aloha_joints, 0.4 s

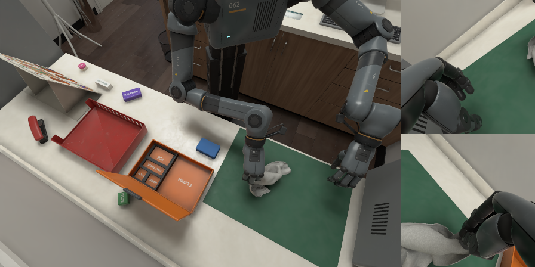R joints 24 19 -39 100 -12 -85 66, 608 -109 101, 15 -4 -99, 93 -34 16, 0, tips 16 47 119, 24 52 124, 6 56 125, -13 48 121. L joints 42 54 -49 96 60 -43 10, 668 158 125, 12 -9 -99, -80 59 -15, 36, tips 17 -21 124, 26 -73 124, 6 -73 125, -15 -72 121. Torso joints 797. Base. Camera 747 -298 800, -45 5 -89, 22 97 -5
[0.738, 0.941, -0.848, 1.679, 1.046, -0.753, 0.174, 0.37, 0.017, -0.021, 0.124, 0.026, -0.073, 0.124, 0.006, -0.073, 0.125, -0.015, -0.072, 0.121, 0.416, 0.329, -0.686, 1.743, -0.205, -1.483, 1.152, 0.00, 0.016, 0.047, 0.119, 0.024, 0.052, 0.124, 0.006, 0.056, 0.125, -0.013, 0.048, 0.121, 0.797, 0.000, 0.000, 0.000]

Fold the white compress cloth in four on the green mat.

[0.738, 0.942, -0.848, 1.679, 1.046, -0.753, 0.174, 0.37, 0.017, -0.021, 0.124, 0.026, -0.073, 0.124, 0.006, -0.072, 0.124, -0.015, -0.073, 0.121, 0.365, 0.389, -0.662, 1.729, -0.130, -1.384, 1.122, 0.00, 0.021, 0.070, 0.106, 0.022, 0.034, 0.115, 0.006, 0.044, 0.119, -0.013, 0.049, 0.121, 0.797, 0.000, 0.000, 0.000]
